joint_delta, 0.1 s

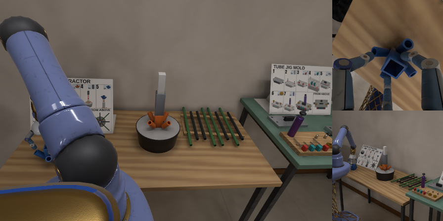R joints -32 53 -5 95 27 31 88, 488 277 76, -2 17 -98, 13 -98 -17, 65, tips 0 -41 146, 35 20 146, -35 20 147. Torso joints 568. Base. Camera -218 -76 704, 82 -21 -53, -19 -98 8

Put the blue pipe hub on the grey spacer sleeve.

R501503502500502495498499t500499500i500500500m500500500
